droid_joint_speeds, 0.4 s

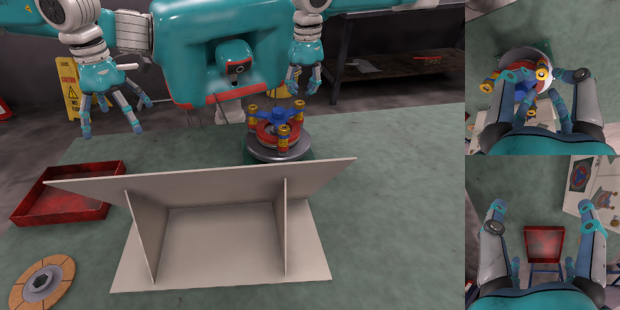R joints 106 97 -86 130 115 -88 115, 326 -340 224, -1 0 -100, 47 -88 -1, 126, tips 0 -73 123, 72 0 123, 0 72 123, -72 0 123. L joints 92 47 -65 124 -77 94 -162, 329 108 182, -1 0 -100, -19 98 1, 37, tips 0 28 122, 23 0 122, 0 -23 122, -23 0 122. Torso joints 404. Base. Camera 854 -246 490, -74 21 -64, 34 94 -9

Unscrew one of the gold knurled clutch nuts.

[0.00, 0.00, 0.00, 0.00, 0.00, 0.00, 0.00, 0.00, 0.000, 0.000, 0.000, 0.000, 0.000, 0.000, 0.000, 0.000, 0.000, 0.000, 0.000, 0.000, 0.00, -0.01, 0.00, 0.00, 0.00, 0.00, -0.04, 0.67, 0.000, 0.002, 0.003, 0.016, 0.000, 0.007, 0.000, -0.016, 0.007, -0.016, 0.000, 0.007, 0.000, 0.000, 0.000, 0.000]
